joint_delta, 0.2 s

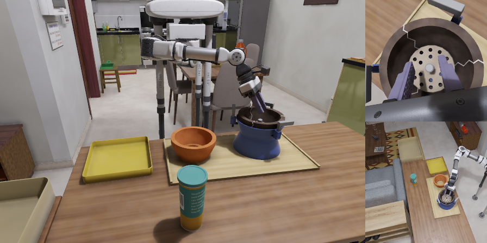R joints 41 105 -89 109 -87 55 21, 774 214 188, 35 42 -83, 77 -64 0, 38. Torso joints 616. Camera 1551 -208 533, -89 12 -44, 14 99 0

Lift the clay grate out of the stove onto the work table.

R497484470508467477513500
